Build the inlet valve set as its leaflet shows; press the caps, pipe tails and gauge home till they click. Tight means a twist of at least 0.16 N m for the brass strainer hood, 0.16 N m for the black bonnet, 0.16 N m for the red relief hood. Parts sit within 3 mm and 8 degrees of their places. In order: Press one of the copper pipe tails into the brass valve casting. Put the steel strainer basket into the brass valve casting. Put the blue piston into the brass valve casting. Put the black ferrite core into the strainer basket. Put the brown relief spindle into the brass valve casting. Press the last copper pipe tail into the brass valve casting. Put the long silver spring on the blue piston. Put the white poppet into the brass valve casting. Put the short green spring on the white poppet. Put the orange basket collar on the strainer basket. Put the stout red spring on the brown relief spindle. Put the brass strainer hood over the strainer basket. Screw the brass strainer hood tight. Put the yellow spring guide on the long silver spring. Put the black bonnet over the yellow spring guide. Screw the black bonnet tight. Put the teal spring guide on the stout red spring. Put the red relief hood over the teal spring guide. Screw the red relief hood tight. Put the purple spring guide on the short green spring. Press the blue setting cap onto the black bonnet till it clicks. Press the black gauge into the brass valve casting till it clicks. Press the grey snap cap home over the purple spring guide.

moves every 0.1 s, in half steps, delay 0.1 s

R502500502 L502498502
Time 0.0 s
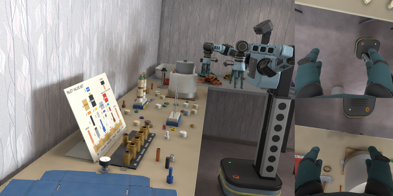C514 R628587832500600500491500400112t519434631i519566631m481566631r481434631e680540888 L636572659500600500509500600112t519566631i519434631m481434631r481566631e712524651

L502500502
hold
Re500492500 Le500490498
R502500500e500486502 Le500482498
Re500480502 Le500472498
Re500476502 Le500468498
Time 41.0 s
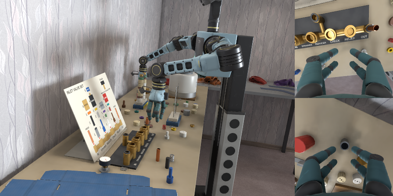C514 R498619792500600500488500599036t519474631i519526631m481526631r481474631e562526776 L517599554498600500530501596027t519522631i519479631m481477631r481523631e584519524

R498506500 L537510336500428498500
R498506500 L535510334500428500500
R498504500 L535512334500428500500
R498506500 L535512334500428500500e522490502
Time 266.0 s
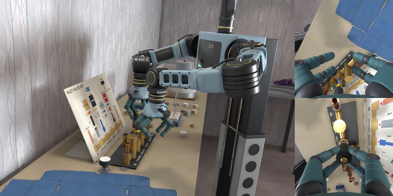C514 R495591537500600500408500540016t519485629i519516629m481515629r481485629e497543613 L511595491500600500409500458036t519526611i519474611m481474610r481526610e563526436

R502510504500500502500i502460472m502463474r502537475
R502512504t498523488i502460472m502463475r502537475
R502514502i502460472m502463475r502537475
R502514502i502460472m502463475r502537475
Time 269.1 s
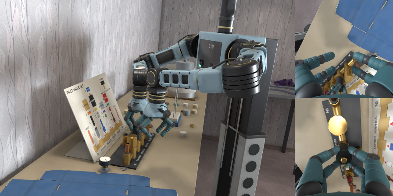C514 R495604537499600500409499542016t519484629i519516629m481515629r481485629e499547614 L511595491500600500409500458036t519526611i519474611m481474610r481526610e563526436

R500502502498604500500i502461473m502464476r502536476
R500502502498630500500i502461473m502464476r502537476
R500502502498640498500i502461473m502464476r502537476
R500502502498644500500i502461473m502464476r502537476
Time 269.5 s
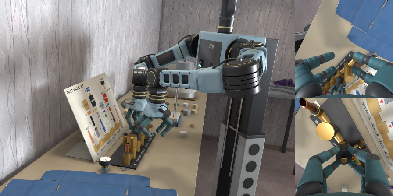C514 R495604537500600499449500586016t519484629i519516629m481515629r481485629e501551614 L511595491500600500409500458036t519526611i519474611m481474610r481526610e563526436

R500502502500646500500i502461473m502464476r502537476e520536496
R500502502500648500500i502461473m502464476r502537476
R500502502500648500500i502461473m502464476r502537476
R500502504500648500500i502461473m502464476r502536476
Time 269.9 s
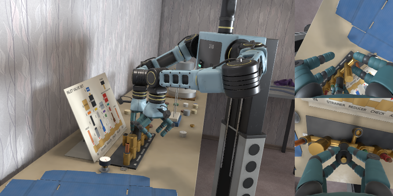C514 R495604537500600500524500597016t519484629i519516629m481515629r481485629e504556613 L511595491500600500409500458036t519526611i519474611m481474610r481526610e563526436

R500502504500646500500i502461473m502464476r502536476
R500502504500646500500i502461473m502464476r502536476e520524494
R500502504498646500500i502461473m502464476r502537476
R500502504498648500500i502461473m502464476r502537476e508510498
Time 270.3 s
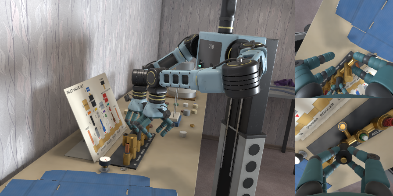C514 R495604537500600500585500552016t519484629i519516629m481515629r481485629e507560612 L511595491500600500409500458036t519526611i519474611m481474610r481526610e563526436

R500502504498648500500i502461473m502464476r502537476e504506498
R500502504500648500500i502461473m502464476r502537476e498498500
R500502504500646500500i502461473m502464476r502537476e498498500
R500502504500646500500i502461473m502464476r502536476e498498500
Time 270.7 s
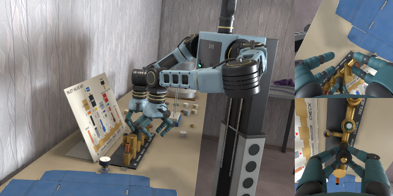C514 R495604537499600500597500477016t519484629i519516629m481515629r481485629e507561612 L511595491500600500409500458036t519526611i519474611m481474610r481526610e563526436

R500502504500646500500i502461473m502465476r502536476
R500502504498648500500i502461473m502465476r502536476
R500502504498624500500i502461473m502464476r502536476
R502502504498582500500i502461473m502464476r502537476
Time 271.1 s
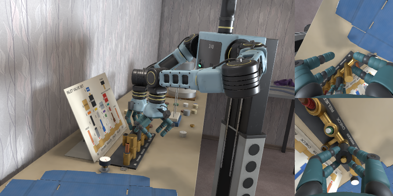C514 R495604537499600500554500416016t519484629i519516629m481515629r481485629e509563612 L511595491500600500409500458036t519526611i519474611m481474610r481526610e563526436

R502502504500542500500i502461473m502464476r502537476
Ri502461473m502464476r502537476
Ri502461473m502464476r502536476
Ri502461473m502464476r502536476
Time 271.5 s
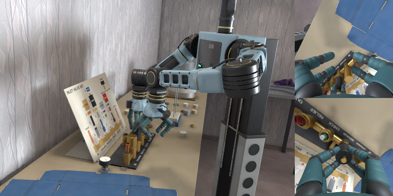C514 R495604537500600500538500408016t519484629i519516629m481515629r481485629e510564611 L511595491500600500409500458036t519526611i519474611m481474610r481526610e563526436

Ri502461473m502464476r502536476
Rt499512495i502478489m502480490r502520490
R502502506500498500500t500499500i500501500m500501500r500501500
R502502506500496500500t500498500i500502500m500502500r500498500
Rt500496500i500504500m500504500r500496500
R502502504500494500500t500493500i500506500m500507500r500492500
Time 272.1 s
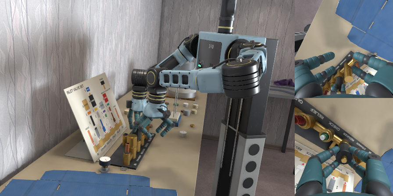C514 R495604537500600500539500408022t519482629i519520630m481518630r481482630e510564611 L511595491500600500409500458036t519526611i519474611m481474610r481526610e563526436

R502502504500494500500t499490501i500508501m500509501r500490501
R502500504500468500500t499493501i500508501m500510501
R502498502500424500500t499496501i500504501m500506501r500496501
R502498502500382500500t500499501m500502501
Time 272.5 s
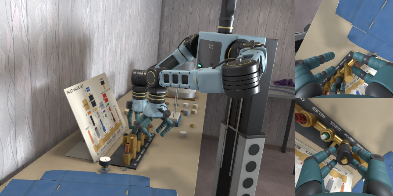C514 R495605538500600500553500415038t518473630i519527631m481528630r481473630e509563612 L511595491500600500409500458036t519526611i519474611m481474610r481526610e563526436

R502498502500356498500
R500498502500346498500
R500498502500342500500m500499500
R502498502500340500500
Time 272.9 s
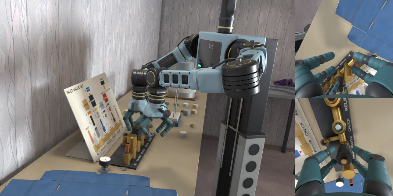C514 R495605538500600500598500478039t519473631i519528631m481528631r481473631e505557613 L511595491500600500409500458036t519526611i519474611m481474610r481526610e563526436

R502500504500340500500
R502500502500340500500
R502500502500340500500
R502498502500340500500
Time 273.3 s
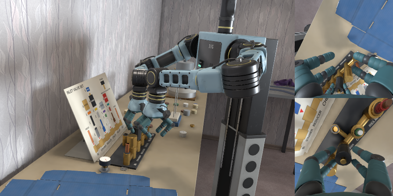C514 R495605538500600500580500560039t519473631i519528631m481528631r481473631e501551614 L511595491500600500409500458036t519526611i519474611m481474610r481526610e563526436

R500498502498338500500
R500498502498338500500
R500498502500338500500
R502498502500340500500
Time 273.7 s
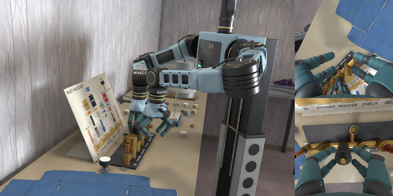C514 R495605538500600500506500600039t519473631i519528631m481528631r481473631e498546614 L511595491500600500409500458036t519526611i519474611m481474610r481526610e563526436

R502498502500340500500
R502500502500340498500
R502500502500338500500
R502498502500338500500
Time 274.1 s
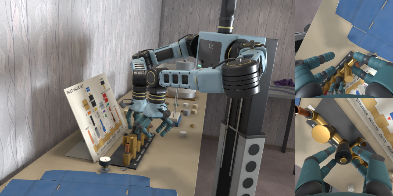C514 R495605538500600500428500569039t519473631i519528631m481528631r481473631e497541614 L511595491500600500409500458036t519526611i519474611m481474610r481526610e563526436

R502498502498338500500
R502498502500340498500
R500498502500340500500
R500500502500340500500
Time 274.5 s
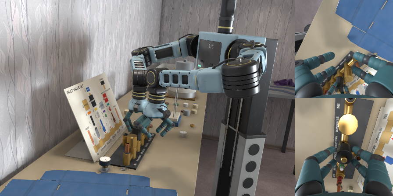C514 R495605538500600500401500490039t519473631i519528631m481528631r481473631e495537613 L511595491500600500409500458036t519526611i519474611m481474610r481526610e563526436

R500498502500338500500
R502500502500364500500
R502498502500410500500
hold
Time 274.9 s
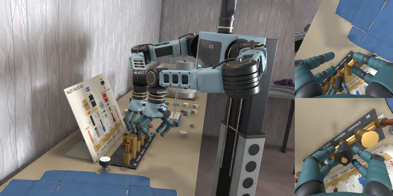C514 R495605538500600500435500424039t519473631i519528631m481528631r481473631e494534613 L511595491500600500409500458036t519526611i519474611m481474610r481526610e563526436

hold
hold
hold
hold
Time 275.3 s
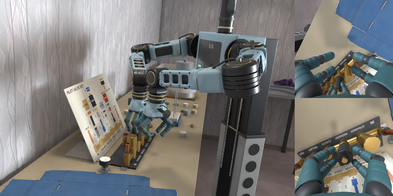C514 R495605538500600500440500420039t519473631i519528631m481528631r481473631e494534613 L511595491500600500409500458036t519526611i519474611m481474610r481526610e563526436

R502500502500502500500t500510500i500489500m500489500r500510500
R502500500500504500500t500511497i500484496m500483496r500516496
R500500500500506500500t500503500i500497500m500496500r500503500
R500498500500512500500t500503500m500501500r500503500
R502498502500548500500t500512496i500481493m500481493r500517494e504514504
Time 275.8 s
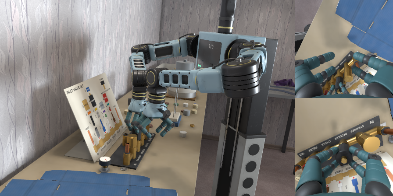C514 R495605537500600500438500421025t519479630i519521630m481520630r481481630e494534612 L511595491500600500409500458036t519526611i519474611m481474610r481526610e563526436

R502498502500588500500t500529485i500458474m500458474r500540475
R502500502500622500500t500531481i500454466m500454466r500544467
R502498502500638500500t499526486i500460474m500461473r500538474
R502498502498644500500t499526486i500460472m500461472r500539472
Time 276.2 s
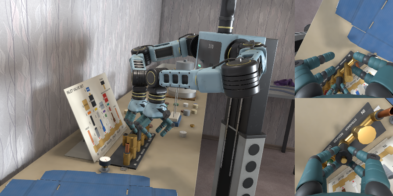C514 R495605537500600500406500465016t520484629i519516629m481515630r481485629e495537613 L511595491500600500409500458036t519526611i519474611m481474610r481526610e563526436

R502498502498646500500t499528484i500458469m500459469r500541469
R502498502500648500500
R502498502500648500500t498527485i500459470m500460470r500540470
R502498502500648500500t498526485i500460471m500461471r500540471
